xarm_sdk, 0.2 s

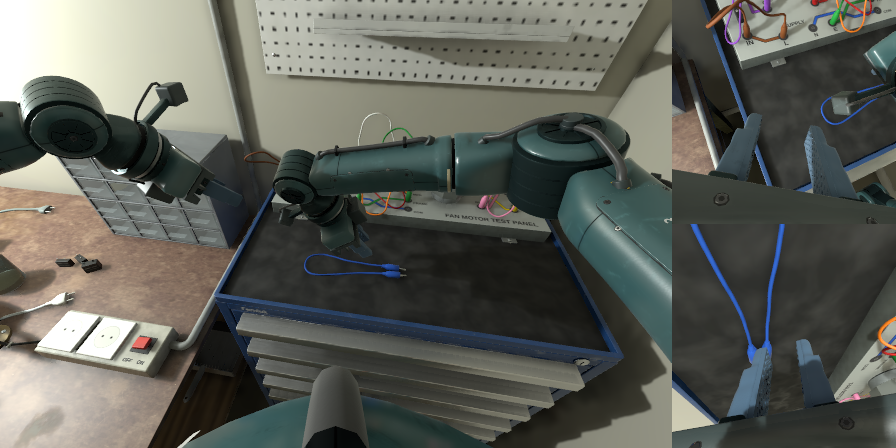R 492 -53 1017, 16 -51 -85, 99 9 14, 24. L 490 180 1144, 47 -40 -78, -67 -74 -2, 40. Base. Head 0 43. Camera 112 0 1426, 73 0 -68, 0 -100 0
right.set_servo_cartesian([491.6, -53.0, 1017.5, 170.8, 31.1, 90.4])
right.set_gripper_position(183)
left.set_servo_cartesian([490.0, 179.9, 1143.5, -178.3, -38.3, -43.0])
left.set_gripper_position(311)
base.move(0.0, 0.0, 0.0)
head.move(-0.1, 43.1)

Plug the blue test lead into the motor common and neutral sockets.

right.set_servo_cartesian([479.5, -61.6, 1018.5, 177.8, 39.4, 93.4])
left.set_servo_cartesian([483.2, 177.8, 1137.0, -177.9, -38.1, -43.7])
base.move(-0.1, 0.0, 0.0)
